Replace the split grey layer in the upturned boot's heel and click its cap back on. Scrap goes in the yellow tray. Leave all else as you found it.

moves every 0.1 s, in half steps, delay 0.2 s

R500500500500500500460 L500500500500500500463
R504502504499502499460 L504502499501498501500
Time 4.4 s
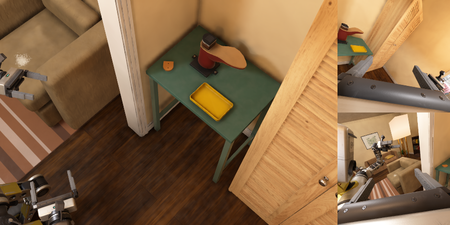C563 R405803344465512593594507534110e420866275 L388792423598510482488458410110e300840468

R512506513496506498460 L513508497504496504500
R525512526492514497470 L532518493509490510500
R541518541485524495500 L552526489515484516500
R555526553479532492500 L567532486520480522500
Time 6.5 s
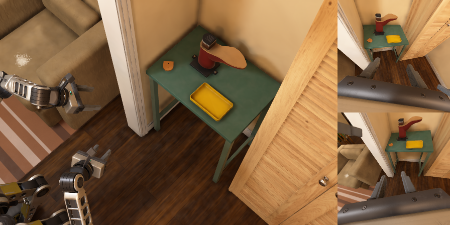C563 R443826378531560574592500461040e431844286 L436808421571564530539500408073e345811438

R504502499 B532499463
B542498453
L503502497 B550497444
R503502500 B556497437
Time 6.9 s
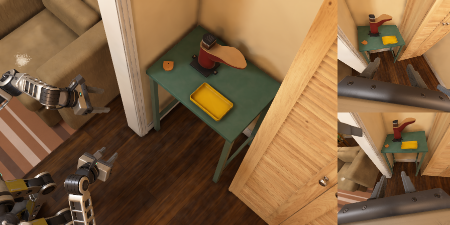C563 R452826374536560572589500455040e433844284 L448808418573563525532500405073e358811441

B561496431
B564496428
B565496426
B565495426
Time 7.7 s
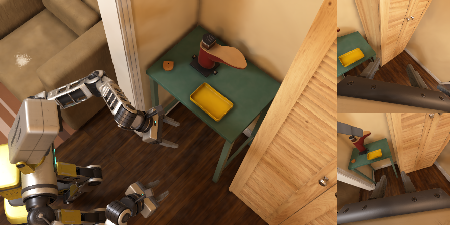C563 R500826338562560551563500423040e446844264 L515808380577564493491500400073e442811438

B537499458
B527499469
R499498501 B517499481
R499498501 L497498503 B507500493
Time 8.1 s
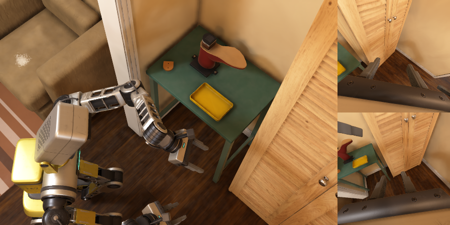C563 R515826320569560540550500413040e449844255 L536808359575564481475500403073e473811427

R500498503 B508501507
R498498504 L498498504 B518501523
L505502503 B533501538
B545502550
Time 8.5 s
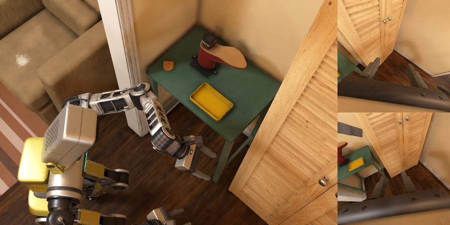C563 R518825317571559538548500412040e452844253 L540808355574563479472500404073e480811425

R504502504500498500500 L503502503 B554503559
B559503565
L503502503 B561503568
B559504567
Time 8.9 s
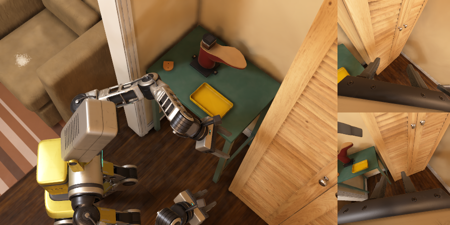C563 R539826333566559547558500418040e486844264 L556808373576563488484500401073e489811438

B554504561
B545503552
B535501541
R497498497 L496496496 B523500527
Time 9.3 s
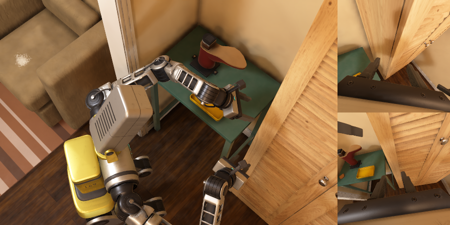C563 R573826370553560561575500434040e532844287 L581808413577564505507500400073e499811458

R499498496 B510500512
R498498494 L498498494 B501500507
B498500514
R500500500500502500500 B499500527
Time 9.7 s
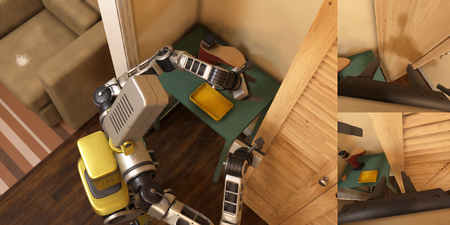C563 R584826386547560565581500441040e550844300 L587808430576564512516500401073e502811467

R501500504 L501500504 B500500540
R498500504500500500500 L500500506 B501500550
B501500559
B501500566
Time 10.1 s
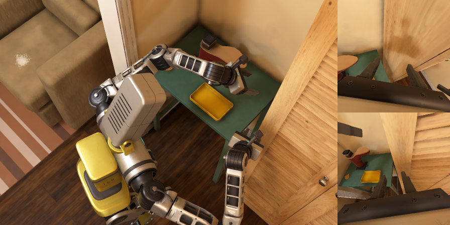C563 R583826395543559568585500447040e556844307 L583808439575564518523500403073e495811470

B500500571
B500500574
B500500575
B500500574
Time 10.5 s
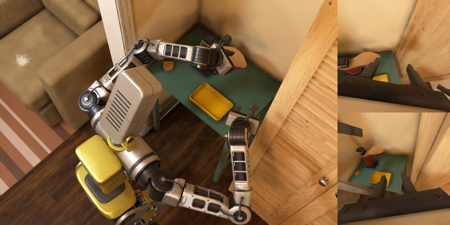C563 R577826421528559575594500465040e568844330 L568808465570564533542500409073e476811478

B500500571
B500500566
B500500560
B500500552
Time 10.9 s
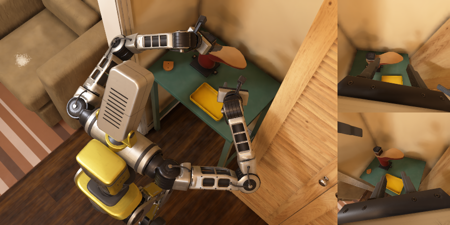C563 R565826449510559580599500487040e577844358 L546808490561564548561500421073e454811481

B500500542
L501500499 B500500531
R501500499 B500500519
L501500499 B500500508
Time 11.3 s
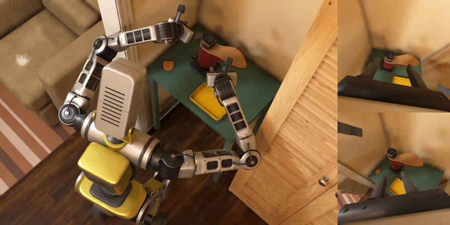C563 R552826467497560580600500504040e579844379 L527808504552564557574500432073e437811480

R503500497 L503500497
hold
hold
hold
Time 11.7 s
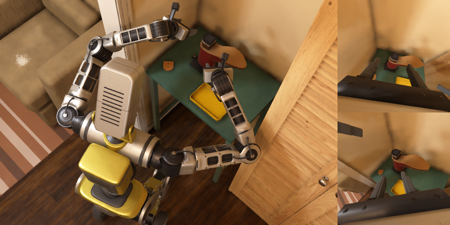C563 R549826470494559580600500507040e579844383 L523808506550564559576500435073e434811480

R508506509497504500460 L507510505
R517514519492510499500 L515524511
R530524537487518501500 L524544521
R543534555484524500500 L534562529
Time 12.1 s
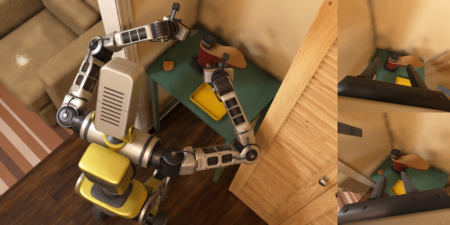C563 R550826470495560580600500507040e579844383 L524808506550563559576500435073e435811480

R554542564486526499500 L543574537501502499500
R560548567490526501500 L546580540503502497500
R561548569496526501500 L546580540503502497500
R560548567499524499500 L546580540504504496500
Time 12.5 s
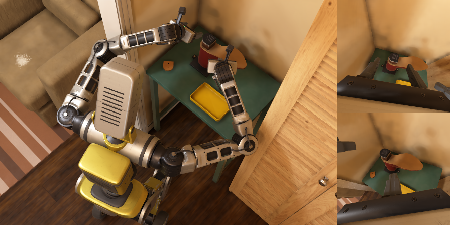C563 R559833482507568573599500490000e577844392 L531822512551563559576500435073e438818480

R556546563501522499500 L544576538506504495500
R550540557501518499500 L536566535504504496500
R536528540503512497500 L527546524503504497500
R520518525504508499500 L516528515503502497500
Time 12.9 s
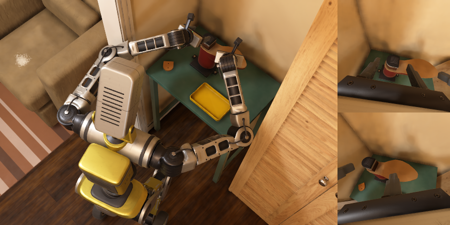C563 R572844496520570568596500472000e574846400 L541839521553560559574500433073e444827480

R509508510 L507512505
L501504501
hold
R500500500
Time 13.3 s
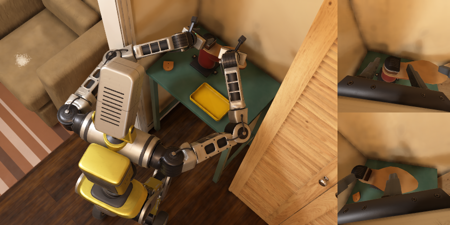C563 R578848503525569568594500466000e572847404 L545847525555558559573500432073e446831479

R501502501 L500500500
R501512504 L504506504
R502524506497502500500 L508516509
R504532507 L516528515
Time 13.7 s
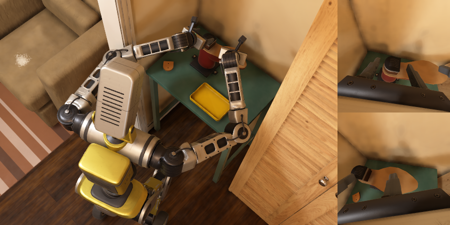C563 R578849503525569568594500466000e572847404 L546847525555558560573500432073e446831479

R501532507 L520534520500502500500
R501526504 L519532518
R501516501 L512526513
R500510500 L507518507
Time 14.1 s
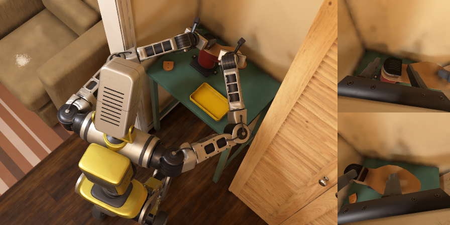C563 R578855504525570567594500465000e571850404 L549853529556558559572500431073e450834476

L507514505497500500500
L504510504
L501504501500500500500
hold
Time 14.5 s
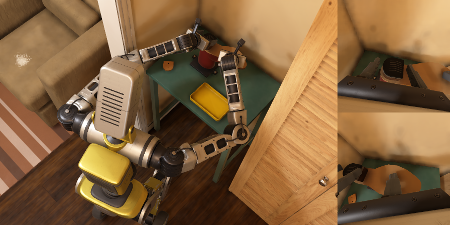C563 R578856504526569568594500465000e571850403 L551857530556559558572499431073e453835474

L500500500500500500460
L501500501500500500460
L501500501500500500460
L501500501500500500490
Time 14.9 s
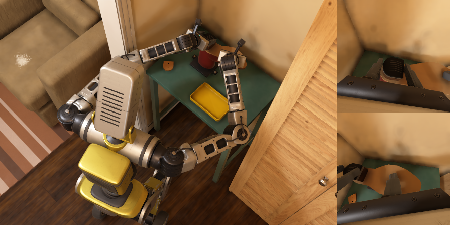C563 R578856504526569568594500465000e572850403 L551857530556559558572500431057e453835474

L501500501500500500490
L501500501500500500490
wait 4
L501492501
L501484501
L501472501
R500508500 L497472497
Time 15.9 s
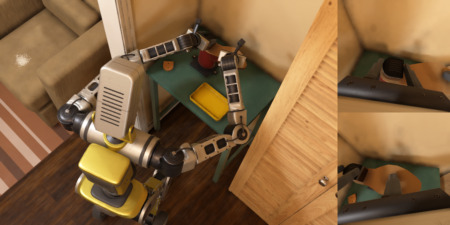C563 R578856504526569568594500465000e571850403 L551856530556559558572500431056e453835474

R500498500 L484474485
R497484503497502503540 L466476471
R485470513499512501540 L444486461
R470466527500522500540 L426500456
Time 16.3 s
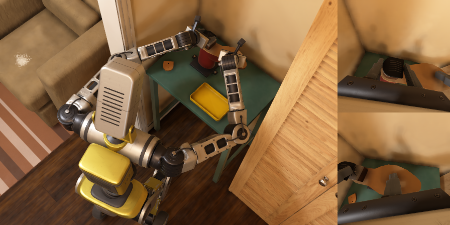C563 R579855504526570567594500465000e571850404 L548850528556559559572500431056e451832475

R449480542497528500536 L414512464499498501500
R432492553497532500500 L408516472499496501500
R422496553499530501500 L404516476499496501500
R416496547499524501500 L405516477499496501500
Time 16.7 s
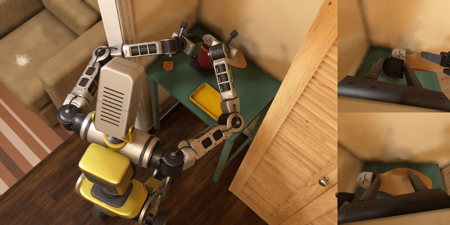C563 R570850512536571561586500449073e566845414 L532849519556558559573500432056e434834485

R420496542500520500500e434468558 L413516478499496501500
R427498538500516500500e439466549 L423514480499496501500
R447498528500512500500e451470533 L443510487e467504502
R466498516500506500500e471476518 L465506491
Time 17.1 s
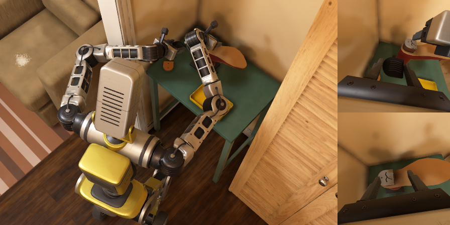C563 R552849522546572553575500434073e551839429 L512852514554558561575500434056e415838490

R487500506500502500500e490482506 L485504495
R496500501e499494501
R500500500
hold
